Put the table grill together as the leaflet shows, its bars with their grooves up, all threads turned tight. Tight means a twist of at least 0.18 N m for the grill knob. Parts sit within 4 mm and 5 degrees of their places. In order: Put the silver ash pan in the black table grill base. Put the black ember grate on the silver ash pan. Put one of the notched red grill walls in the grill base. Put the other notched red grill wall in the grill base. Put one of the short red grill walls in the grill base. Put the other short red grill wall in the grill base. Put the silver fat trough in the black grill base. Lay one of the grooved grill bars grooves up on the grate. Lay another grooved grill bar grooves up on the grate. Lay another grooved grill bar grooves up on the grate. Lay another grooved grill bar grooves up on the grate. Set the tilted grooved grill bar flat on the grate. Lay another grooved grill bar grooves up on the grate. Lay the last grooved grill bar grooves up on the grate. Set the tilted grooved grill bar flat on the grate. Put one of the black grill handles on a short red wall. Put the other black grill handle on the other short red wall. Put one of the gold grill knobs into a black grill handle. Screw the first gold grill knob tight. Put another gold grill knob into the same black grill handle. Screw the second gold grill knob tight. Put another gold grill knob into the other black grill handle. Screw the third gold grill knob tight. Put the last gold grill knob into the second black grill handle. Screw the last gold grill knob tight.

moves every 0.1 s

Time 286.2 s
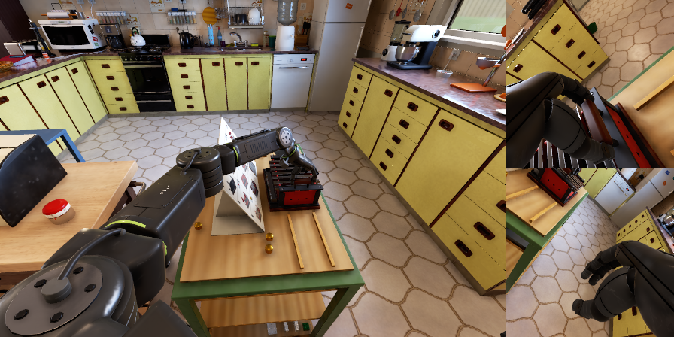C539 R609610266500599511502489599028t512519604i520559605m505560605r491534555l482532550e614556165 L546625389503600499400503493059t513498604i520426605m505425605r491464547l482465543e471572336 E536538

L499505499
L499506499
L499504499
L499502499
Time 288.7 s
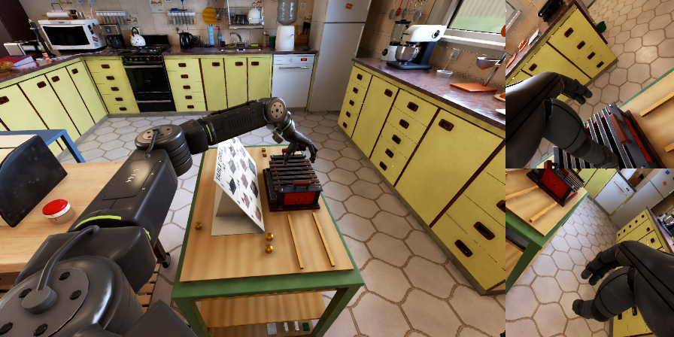C539 R609610266500599511502489599028t512519604i520559605m505560605r491534555l482532550e614556165 L535597384504600501401504485077t513506604i520416605m505416605r491466555l482467550e454559339 E536538

L440489466499487499500
L439491465499487499500
L439492465499487499500
L439492466499487499500
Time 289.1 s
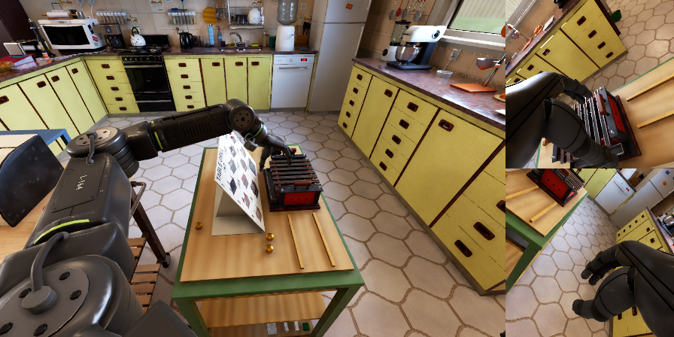C539 R609610266500599511502489599028t512519604i520559605m505560605r491534555l482532550e614556165 L515594372506600502405506469077t513506604i520416605m505416605r491466555l482467550e428558331 E536538

L439492466499487499500
L438492468499487499500
L437491470499486499500
L436491473500486500500
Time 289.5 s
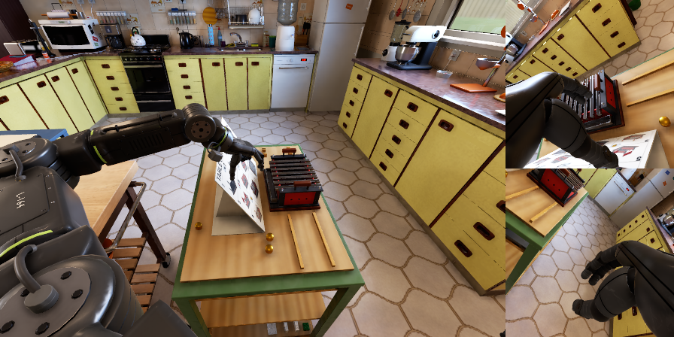C539 R609610266500599511502489599028t512519604i520559605m505560605r491534555l482532550e615556165 L493591361507600503412508454077t513506604i520416605m505416605r491466555l482467550e406556316 E536538

L435490476500485500500e455496444
L434490479500484500500e460499441
L434489483500484499500
L433489485500483499500
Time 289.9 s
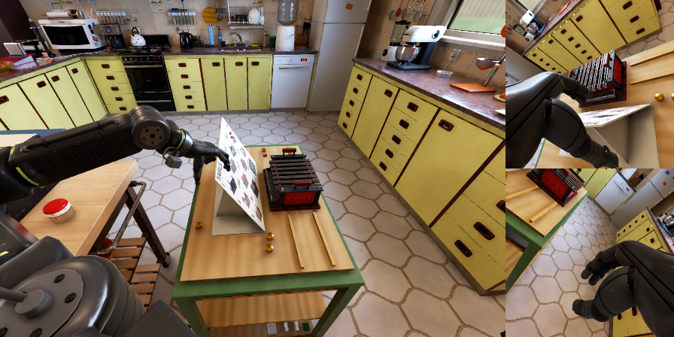C539 R609610267500599511502489599028t512519604i520559605m505560605r491534555l482532550e615556165 L470587354507600506422509438077t513506604i520416605m505416605r491466555l482467550e392554295 E536538

L432489487500483499500
L433491488500483500500e482504439
L437501489501484500500e488505443
L444516490501486500500e492505449
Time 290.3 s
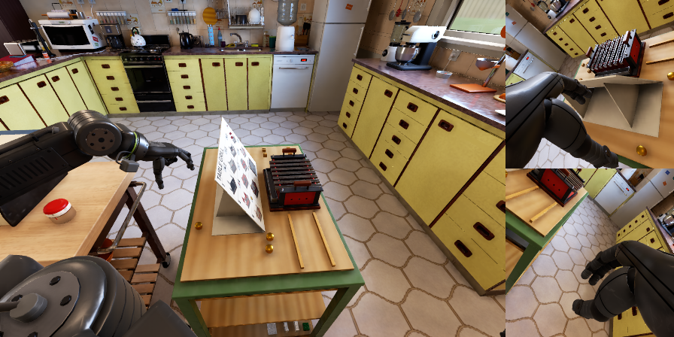C539 R609610267500599511502489599028t512519604i520559605m505560605r491534555l482532550e615556166 L448586350507599508437511423077t513506604i520416605m505416605r491466555l482467550e385555274 E536538

Re500500500 L461537493500490500500e497505464
Re500499500 L480552496e499505481
L494558499e500505495
L499554499e500505501
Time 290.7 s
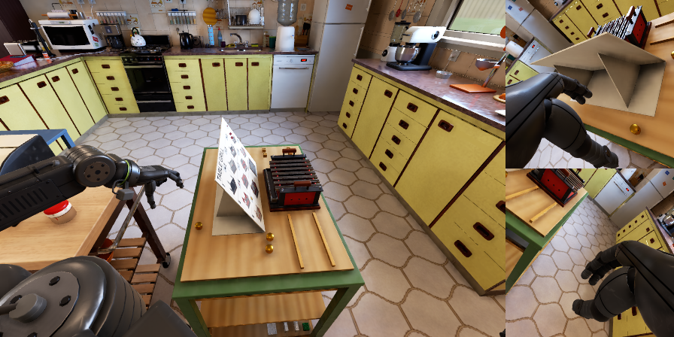C539 R609611267500599511502489599028t512519604i520559605m505560605r491534555l482532550e615556166 L441604349507599508442511419077t513505604i520416605m505416605r491466555l482467550e384558265 E536538

L500535499e500502503
L499517498
hold
hold
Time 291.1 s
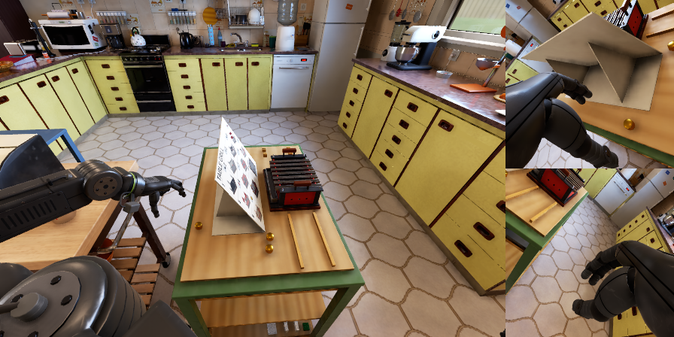C539 R609610267500599511502489599028t512519604i520559605m505560605r491534555l482532550e615556166 L440610349507599508442511419077t513505604i520416605m505416605r491466555l482467550e384558265 E536538

L500499500
L500499500
B502498506
B506493517
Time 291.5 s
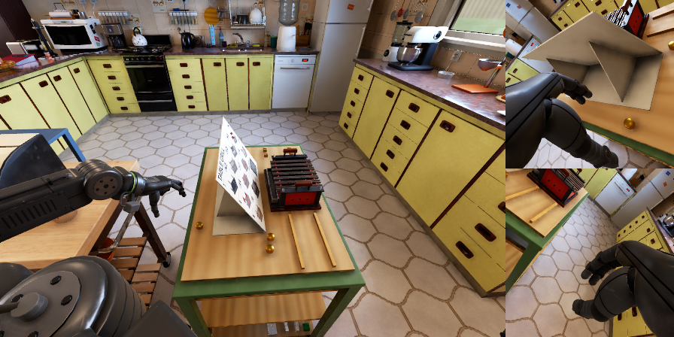C539 R610610267500599511502489599028t512519604i520559605m505560605r491534555l482532550e615556165 L441610349507599508442511419077t513505604i520416605m505416605r491466555l482467550e385558266 E536538

B511487530
B516482542
B520478553
B524474563
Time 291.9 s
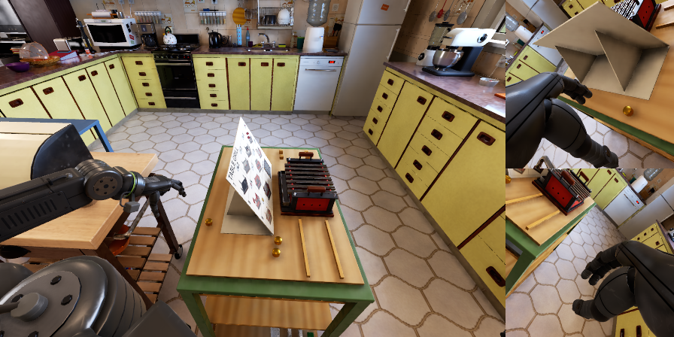C539 R609610267500599511502489599028t512519604i520559605m505560605r491534555l482532550e612556163 L441610349507599508442511419077t513505604i520416605m505416605r491466555l482467550e384558268 E536538

B526471570
B528469575
B530468579
B531467580
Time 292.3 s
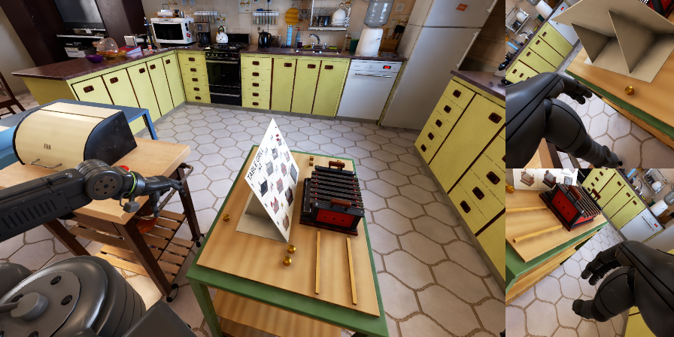C539 R609610267500599511502489599028t512519604i520559605m505560605r491534555l482532550e611556163 L441610349507599508442511419077t513506604i520416605m505416605r491466555l482467550e383558269 E536538

B530468578
B528470574
B526472569
B523475561
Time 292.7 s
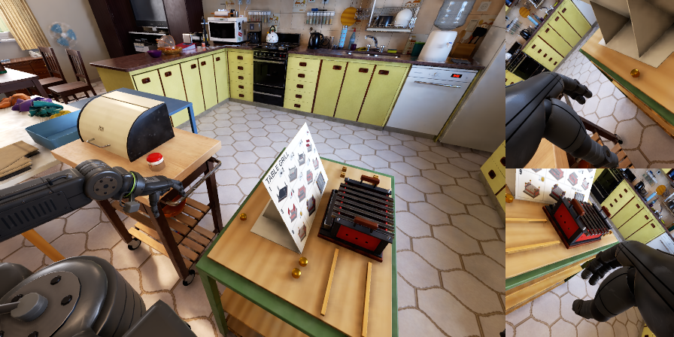C539 R609610267500599511502489599028t512519604i520559605m505560605r491534555l482532550e612556163 L440610349506599508442510419077t513506604i520416605m505416605r491466555l482467550e383558268 E536538

B519478551
B515483540
B510488529
B506494516
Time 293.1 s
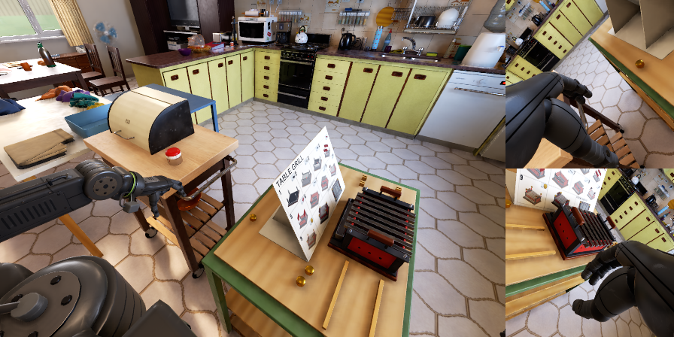C539 R609610267500599511502489599028t512519604i520559605m505560605r491534555l482532550e613556165 L440610349506599508442510419077t513506604i520416605m505416605r491466555l482467550e383558266 E536538

hold
hold
hold
hold
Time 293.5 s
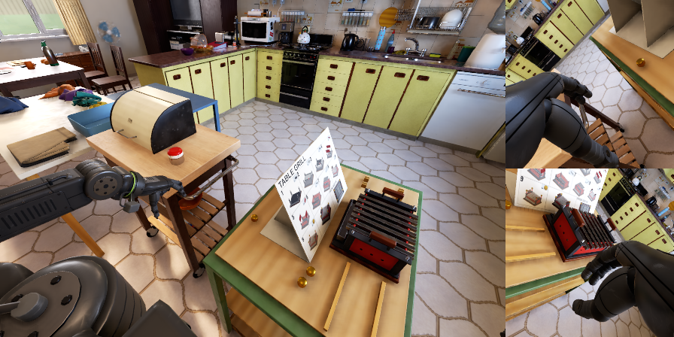C539 R609610267500599511502489599028t512519604i520559605m505560605r491534555l482532550e615556166 L441610349507599508442511419077t513505604i520416605m505416605r491466555l482467550e385558265 E536538

hold
R488506508500499500500t500497500i500503500m500502500
R474513516499497500500t500494500i500506500m500506500
R461520525499496500500
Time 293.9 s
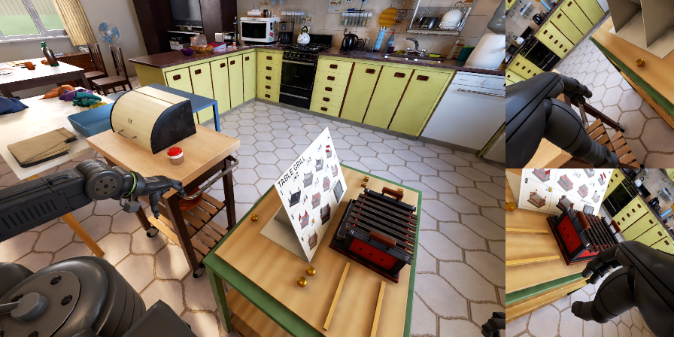C539 R604613270500599510500490599035t512516604i520563606m505563606r491534555l482532550e617555170 L441610349506599508442510419077t513505604i520416605m505416605r491466555l482467550e384558266 E536538

R456523529499495500500
R452524532499495500500
R451524532499495500500
R451524532499495500500e508511565
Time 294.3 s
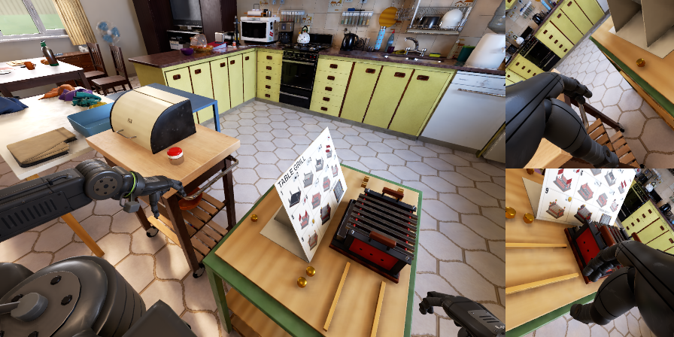C539 R588622281500600508494492600039t512514604i520565605m505566605r491534555l482532550e622556189 L441610349506599508442510419077t513505604i520416605m505416605r491466555l482467550e384558265 E536538

R451525531500495500500e503514565
R451525531500495500500
R451525531500495500500
R451524532499494500500
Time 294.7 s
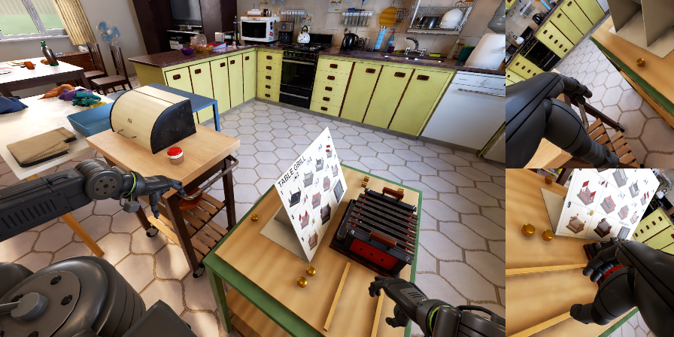C539 R570631292499600507487493599039t512514604i520565605m505566605r491534555l482532550e622561211 L441610349506599508442510419077t513505604i520416605m505416605r491466555l482467550e384558265 E536538

R451524532499494500500
R452524532499495500500e478524557
R452524531500495500500e473523555
R452524531500495500500
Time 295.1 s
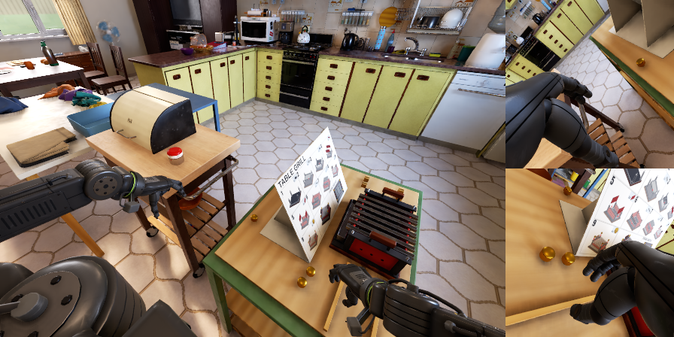C539 R553640304499600505481495598039t512514604i520565605m505566605r491534555l482532550e615570232 L440610349506599508442510419077t513505604i520416605m505416605r491466555l482467550e384558265 E536538

R453524531500495500500
R456523529499495500500
R462519525
R476512515500498499500
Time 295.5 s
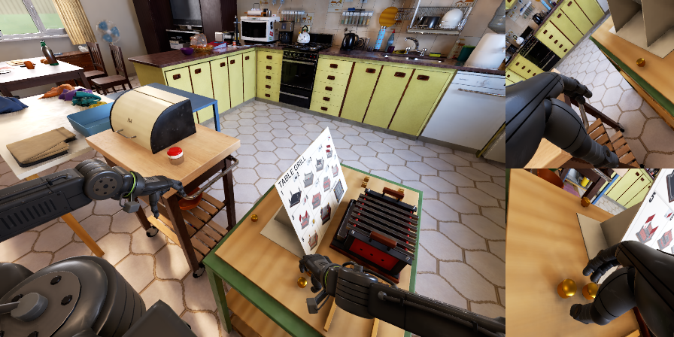C539 R538648314499600503475497597039t512514604i520565605m505566605r491534555l482532550e604577247 L441610349506599508442510419077t513505604i520416605m505416605r491466555l482467550e384558265 E536538

R489505506
hold
hold
hold
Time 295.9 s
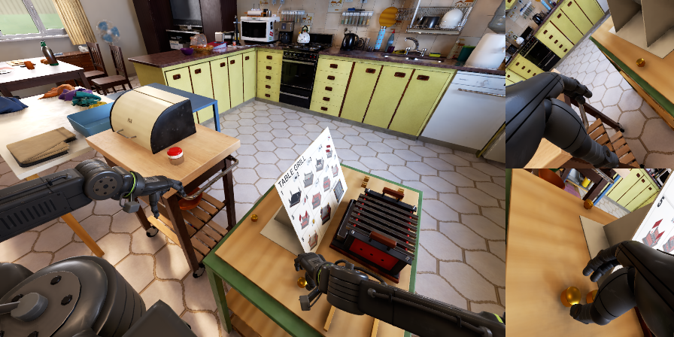C539 R537648315499600503475497597039t512514604i520565605m505566605r491534555l482532550e601579250 L441610349506599508442510419077t513505604i520416605m505416605r491466555l482467550e384558265 E536538

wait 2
R501500499
R502500499
Re500496502
hold
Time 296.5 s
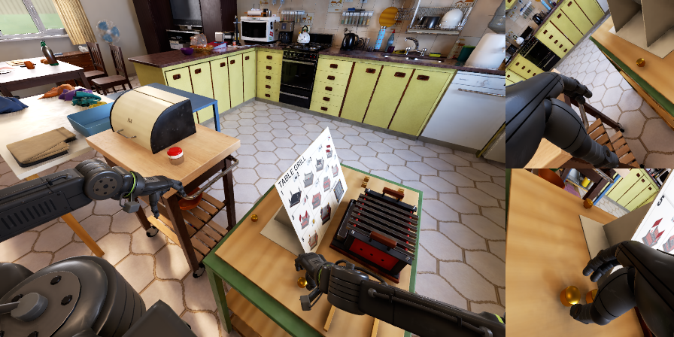C539 R537648315500600503475497597039t512514604i520565605m505566605r491534555l482532550e601579249 L441610349507599508442510419077t513505604i520416605m505416605r491466555l482467550e384558265 E536538

hold
hold
R499504499500499501500
R498510499
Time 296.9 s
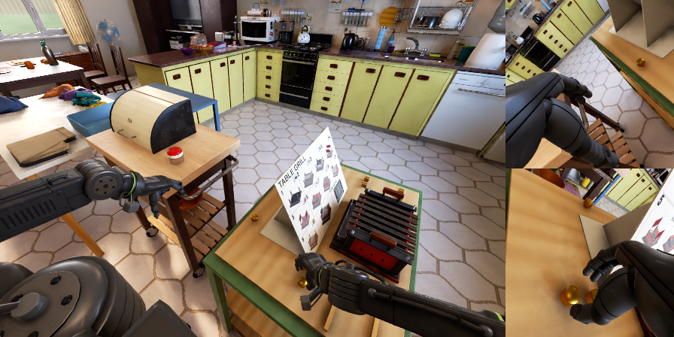C539 R537649315499600503475497597039t512514604i520565605m505566605r491534555l482532550e601578250 L441610349507599508442510419077t513505604i520416605m505416605r491466555l482467550e384558265 E536538

R498514498
R499514498
R500512499
R500510499
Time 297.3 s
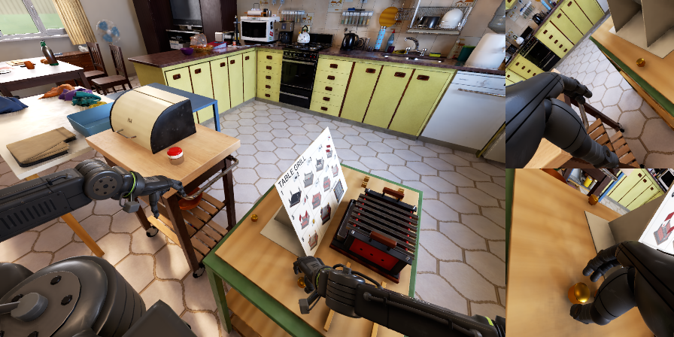C539 R536654315499600503474497597039t512514604i520565605m505566605r491534555l482532550e600582249 L441610349507599508442510419077t513505604i520416605m505416605r491466555l482467550e384558265 E536538

R500508499
hold
R500502499
hold
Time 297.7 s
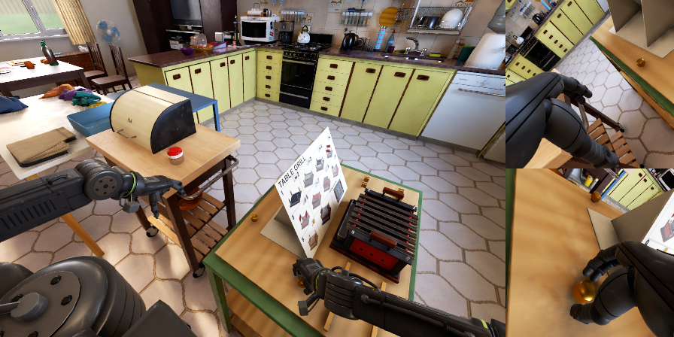C539 R536656315499600503474497597039t512514604i520565605m505566605r491534555l482532550e599583249 L441610349507599508442510419077t513505604i520416605m505416605r491466555l482467550e384558265 E536538

hold
hold
Rt501506500i500495500m500495500
hold
Ri500495500m500495500
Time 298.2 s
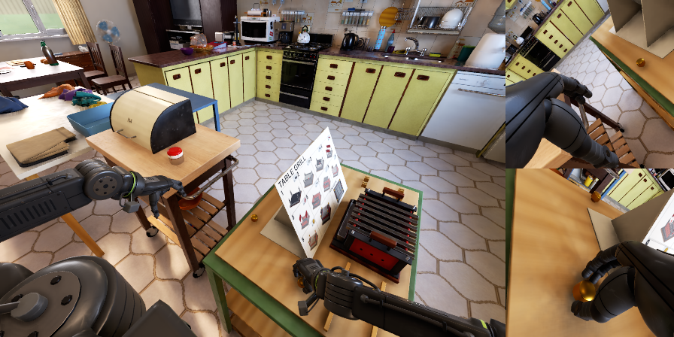C539 R536656315499600503474497597031t513518604i520561605m505562606r491534555l482532550e599583249 L441610349507599508442510419077t513505604i520416605m505416605r491466555l482467550e384558265 E536538

Rt500504500i500494500m500494500
Rt500503500i500494500m500494500
Rt500504500i500494500m500494500
Rt500504500i500494500m500494500
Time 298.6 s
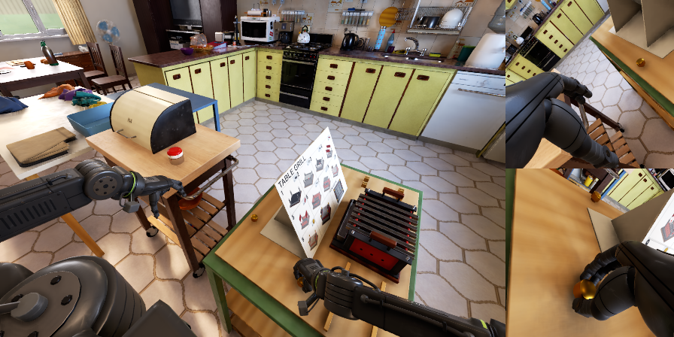C539 R536656315499600503474497597022t513521605i520555606m505556606r491534555l482532550e599583249 L441610349507599508442510419077t513505604i520416605m505416605r491466555l482467550e384558265 E536538

Rt500499500i500494500m500497500
Rt500502499i500498499m500498499
Rt500508498i499498499m500497498r500500499l500501499
R501499498t501510498r500500498l501500498
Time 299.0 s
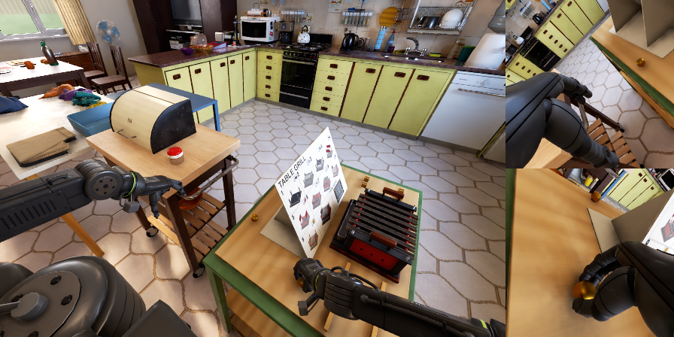C539 R536656315499600503474497597020t513521604i520553605m505554605r491534555l482533549e599583249 L441610349507599508442510419077t513505604i520416605m505416605r491466555l482467550e384558265 E536538

R501498498t501510498i499497499m500497499
R500495499t501508499m500496499r500500498l501500498
R500492499r500500498l500500498
R500484499r500500498
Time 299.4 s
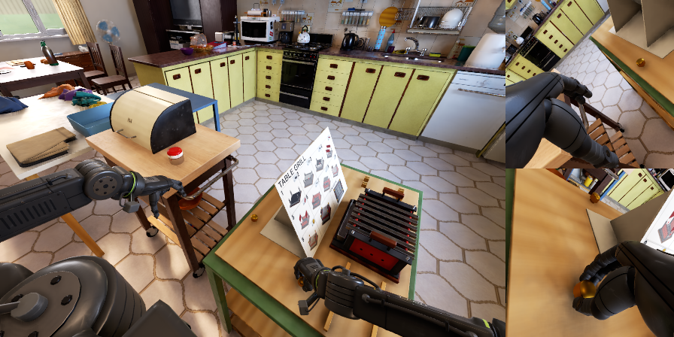C539 R536654315499600503474497597019t513522605i520553605m505554606r492534552l482533547e600583249 L441610349507599508442510419077t513505604i520416605m505416605r491466555l482467550e384558265 E536538

R500473499t500505499m500497499r500500498l500500498
R500463499t500506499r500500498l500501499e507475504
R500458499t500507498r500501498e508470504
R505456499500501500500m500496498l500501499e509470501
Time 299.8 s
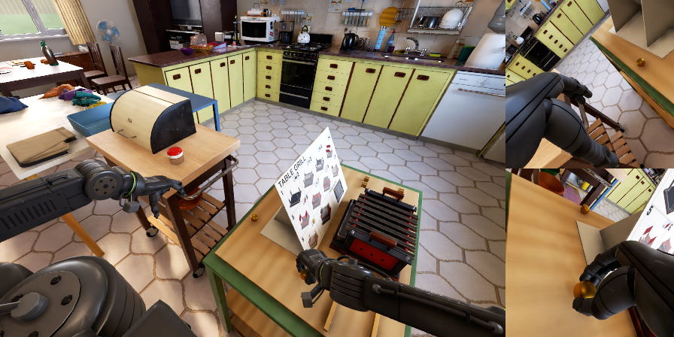C539 R536642315499600503474496597019t513522605i520553605m505554606r492535550l482534545e602576250 L441610349507599508442510419077t513505604i520416605m505416605r491466555l482467550e384558265 E536538

R513455500500504500500t501508498e512469496
R527459501500510500500r500501499l500501499e516472489
R543467502500516500500e518476483
R555475503500520500500
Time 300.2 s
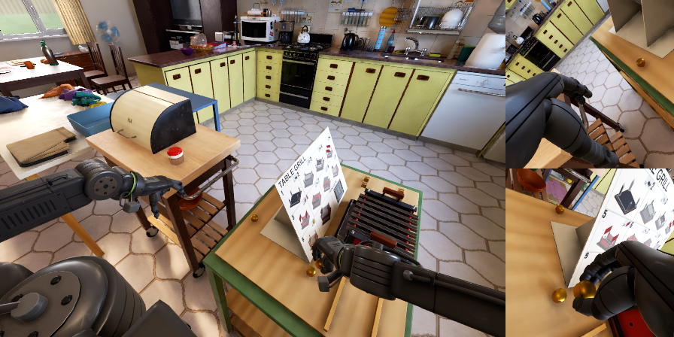C539 R547629315499600504488496599019t513522604i520553605m506554605r492536549l482535544e607566246 L441610349507599508442510419077t513505604i520416605m505416605r491466555l482467550e384558265 E536538

R562480504500522500500
R564482504500522500500
R564483504500523500500
R564483504500523499500e512486480
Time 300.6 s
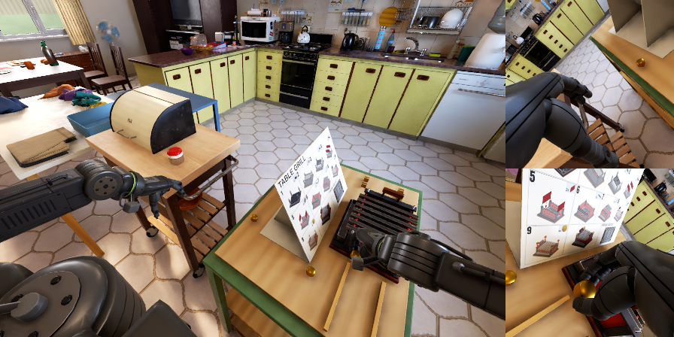C539 R569623318500600504515496599019t513522604i520553605m506554605r492536549l482535544e614562237 L441610349507599508442510419077t513505604i520416605m505416605r491466555l482467550e384558265 E536538

R563483504500523499500
R564482504500523499500
R563482504500523500500
R561488504500522500500
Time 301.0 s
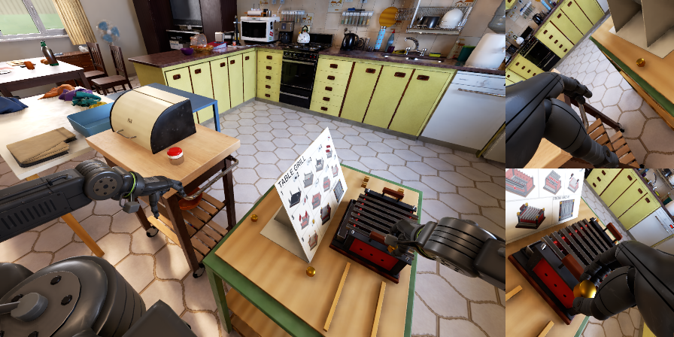C539 R592617320501600503542497591019t513522604i520553605m506554605r492536549l482535544e617558231 L440610349507599508442510419077t513505604i520416605m505416605r491466555l482467550e384558265 E536538

R556499504500520500500
R543514503500516499500
R525527501e498513503
R510529499500504499500e497513505
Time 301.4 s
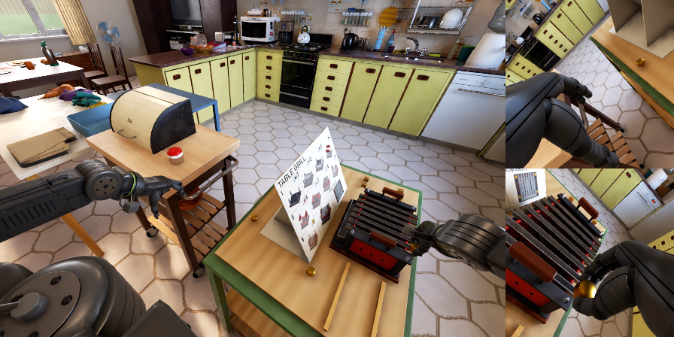C539 R606622321501600503557497582019t513522604i520553605m506554605r492536549l482535544e617560230 L440610349506599508442510419077t513505604i520416605m505416605r491466555l482467550e384558265 E536538

R502519499e498508503
Re499502502
hold
hold
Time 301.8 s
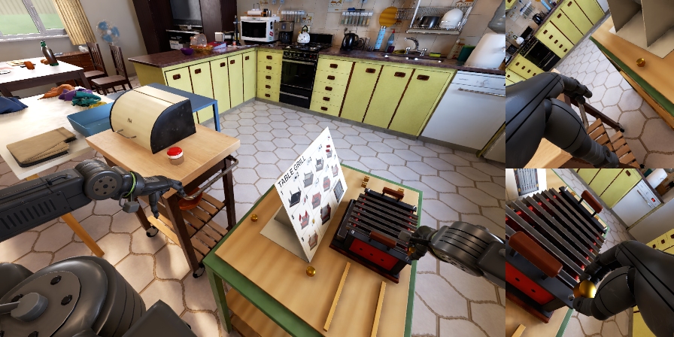C539 R606625321502600503557497582019t513522604i520553605m506554605r492536549l482535544e617561231 L440610349506599508442510419077t513505604i520416605m505416605r491466555l482467550e384558265 E536538

hold
hold
R500501499499500502500
R500502499498500503500
R500503499
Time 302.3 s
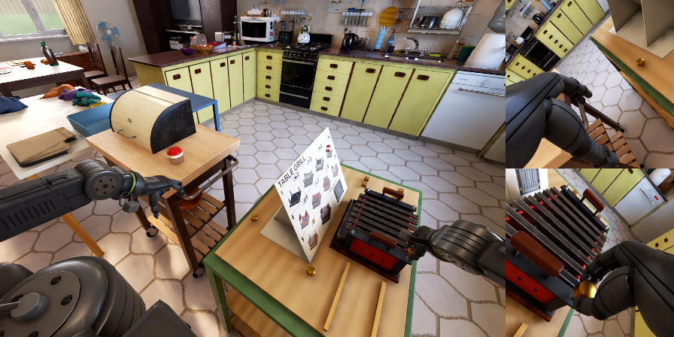C539 R606626321500600501557499582019t513522604i520553605m506554605r492536549l482535544e617562231 L440610349507599508442510419077t513505604i520416605m505416605r491466555l482467550e384558265 E536538

R500503499
R500504499
R500504499
R500504499
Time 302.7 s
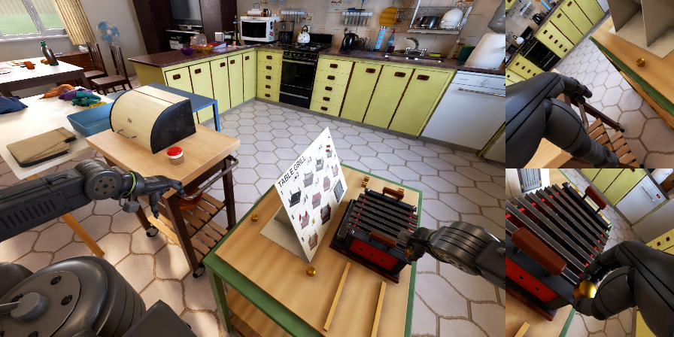C539 R606627321499600501557500582019t513522604i520553605m506554605r492536549l482535544e616562232 L440610349507599508442510419077t513505604i520416605m505416605r491466555l482467550e384558265 E536538

R500503499
R500503499
R500504498
R500504498
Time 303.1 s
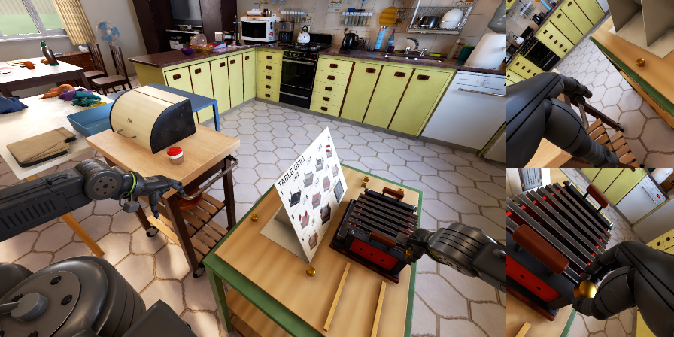C539 R606629321499600501557500582019t513522604i520553605m506554605r492536549l482535544e616563232 L440610349507599508442510419077t513505604i520416605m505416605r491466555l482467550e384558265 E536538

R501504498
hold
R500501499
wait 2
Rt500504499i500499500m500498500
Rt500501500i500501500m500500501
Rt500499500m500501500
Rt500498500i500502500m500502500
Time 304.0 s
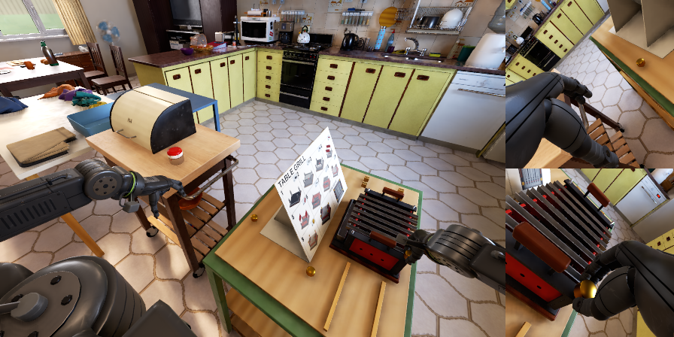C539 R606630321499600501557500582021t513521604i520554605m506555606r492536549l482535544e616564232 L440610349507599508442510419077t513505604i520416605m505416605r491466555l482467550e384558265 E536538

Rt500498500i500502500m500502499
Rt500497500i500503500m500503500
Rt500494500i500508500m500507500r500499502l500499502
Rt500496500r500499504
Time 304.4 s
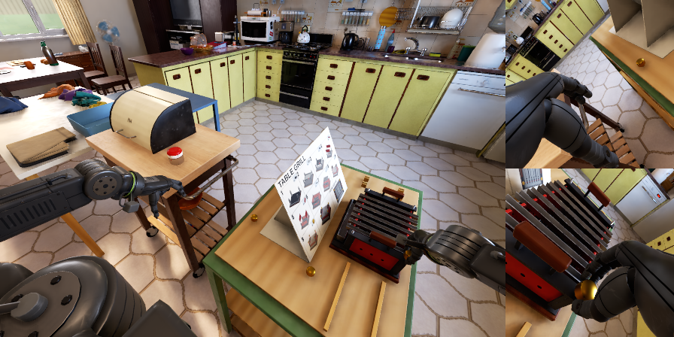C539 R606630321499600501557500582028t513518604i520558605m506559605r492536549l482534545e616564232 L440610349507599508442510419077t513505604i520416605m505416605r491466555l482467550e384558265 E536538

Ri500506500r500500503
Rr500500503l500500501
Rl500500501
Rl500500501
R505500495501500500500r500500501l500500501
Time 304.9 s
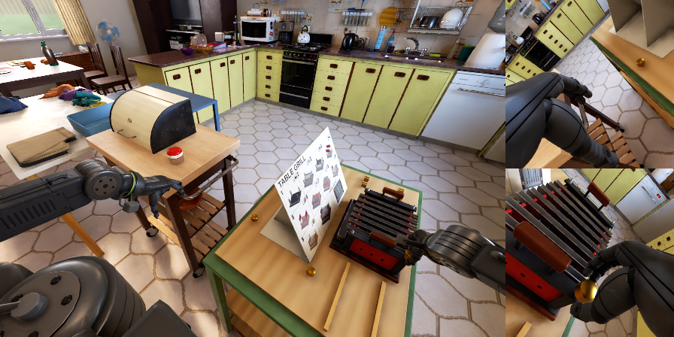C539 R606630321499600501557500582036t513515604i520564605m506563605r492535553l481534547e616564232 L440610349507599508442510419077t513505604i520416605m505416605r491466555l482467550e384558265 E536538

R514501488502501498500l500500501
R519502489r500500501l500500501
R516501500502500498500r500499502l501499503
R503500514501500499500
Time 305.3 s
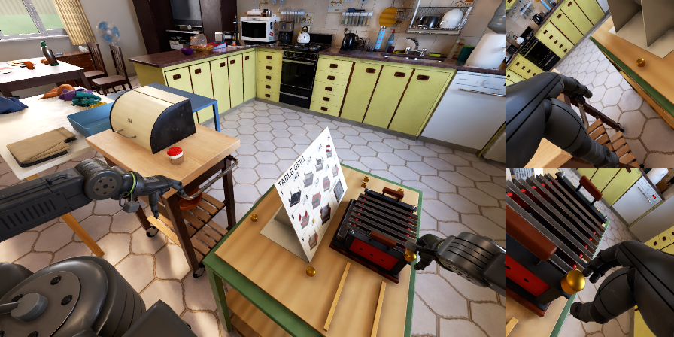C539 R611631319501600503558497582036t513515604i520564605m506563605r492535555l482533548e617565229 L440610349507599508442510419077t513505604i520416605m505416605r491466555l482467550e384558265 E536538

R483499524r500499501e488501526
R470499516e490500521
R464499497e496501508
R476499482t508507500e504499492
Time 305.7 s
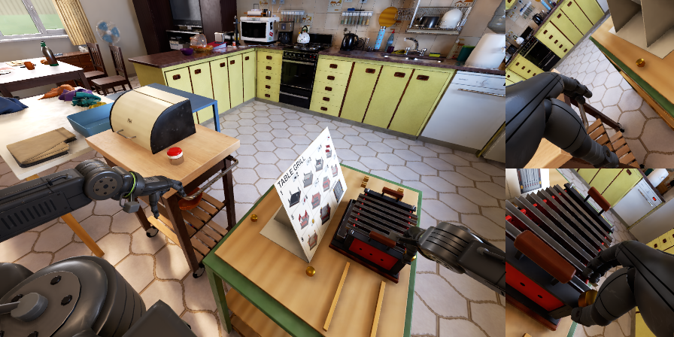C539 R603631324502600503558497582038t511513604i520564605m506563605r492534556l482533550e614565235 L440610349506599508442510419077t513505604i520416605m505416605r491466555l482467550e384558265 E536538

R497499476t502503500
R515499477t500501500
R524500478
R526501489m498493499
